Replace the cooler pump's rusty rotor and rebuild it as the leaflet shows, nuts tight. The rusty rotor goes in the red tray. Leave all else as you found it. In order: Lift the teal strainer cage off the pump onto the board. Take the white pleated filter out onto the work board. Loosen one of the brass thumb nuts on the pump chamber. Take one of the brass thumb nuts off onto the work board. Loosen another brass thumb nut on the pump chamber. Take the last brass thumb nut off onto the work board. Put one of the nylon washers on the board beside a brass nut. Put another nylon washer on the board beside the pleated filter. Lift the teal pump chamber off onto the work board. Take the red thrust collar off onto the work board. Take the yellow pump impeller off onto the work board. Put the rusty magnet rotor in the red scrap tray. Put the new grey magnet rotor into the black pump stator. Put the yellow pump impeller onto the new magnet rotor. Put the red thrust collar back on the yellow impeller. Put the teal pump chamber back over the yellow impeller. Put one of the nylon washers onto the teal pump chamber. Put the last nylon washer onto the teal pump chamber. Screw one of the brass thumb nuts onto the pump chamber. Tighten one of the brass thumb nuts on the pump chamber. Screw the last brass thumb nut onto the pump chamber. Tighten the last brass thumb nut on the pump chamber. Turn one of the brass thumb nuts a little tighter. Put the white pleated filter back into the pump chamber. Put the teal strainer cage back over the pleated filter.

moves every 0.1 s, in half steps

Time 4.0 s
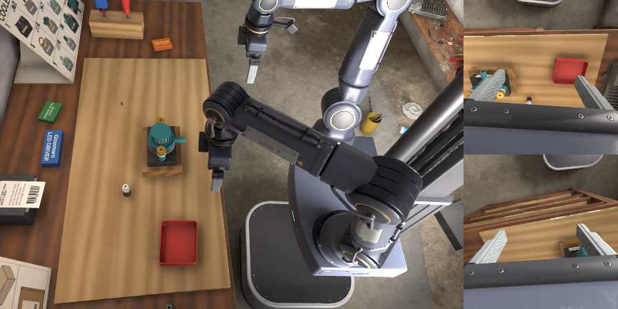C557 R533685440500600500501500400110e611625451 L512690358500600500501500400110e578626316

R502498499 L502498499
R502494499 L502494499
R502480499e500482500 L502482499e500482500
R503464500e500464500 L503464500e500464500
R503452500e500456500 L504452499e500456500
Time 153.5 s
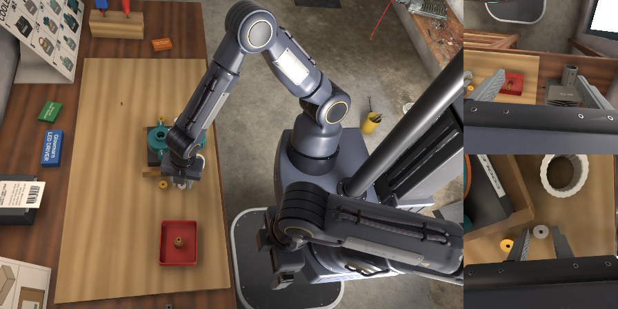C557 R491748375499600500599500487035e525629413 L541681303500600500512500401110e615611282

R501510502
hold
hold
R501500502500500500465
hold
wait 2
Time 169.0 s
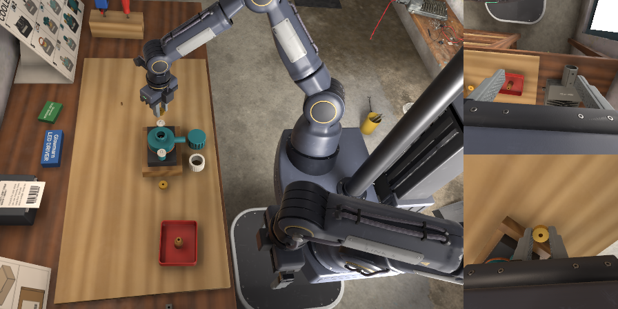C557 R470735431500600499563501578024e534632450 L541681303500600500512500401110e615611282

R507414447500390500500
R509440434500400500500
R511464433500414500500
R508496454500444500500
R503520479500474500500
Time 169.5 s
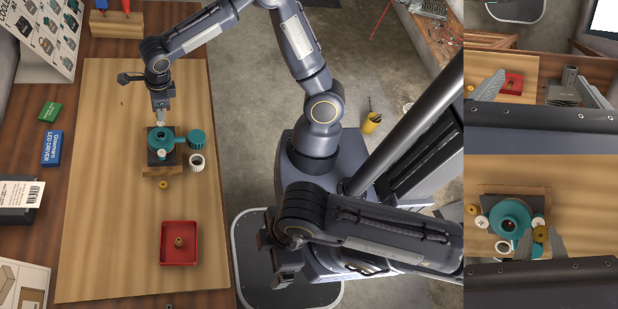C557 R472718416500600500476500597024e536629449 L541681303500600500512500401110e615611282

R502518493
hold
hold
hold
R503502503
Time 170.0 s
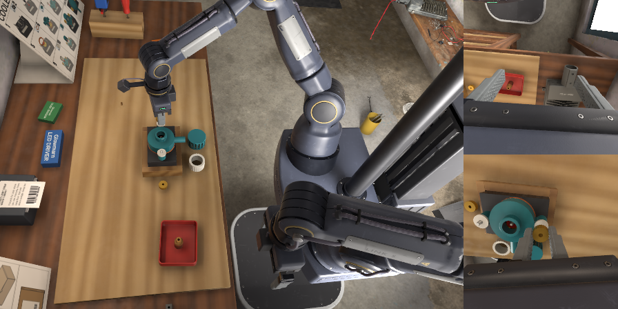C557 R472721414501600500470501595024e535630449 L541681303500600500512500401110e615611282

R503504503
R501510502
R502516499
R503512500
hold
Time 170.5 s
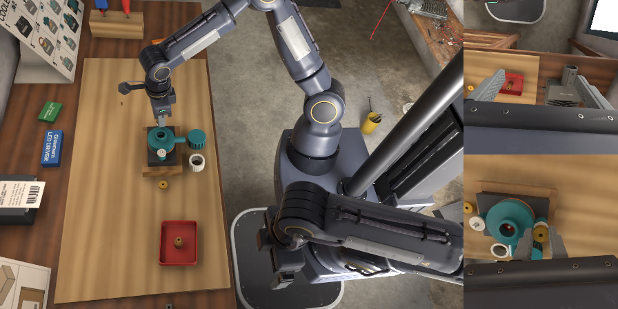C557 R472724414501600499470501595024e534631449 L541681303500600500512500401110e615611282

hold
R501502502500546500500
R501502502500592500500
R501502502500610500500
R501502502500612500500
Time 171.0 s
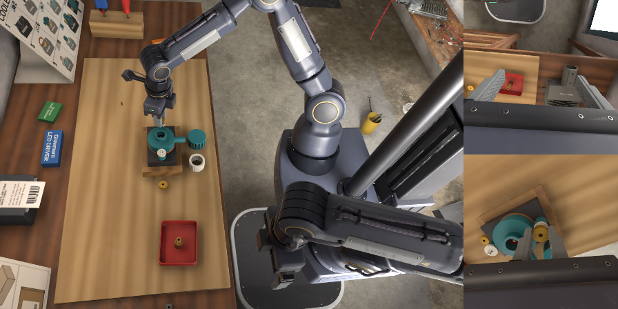C557 R472724414500600499534501594024e534629446 L541681303500600500512500401110e615610282

R501502502500614500500
R501502502500612500500
R501502502500614500500
R501502502500612500500
R501502502500614500500
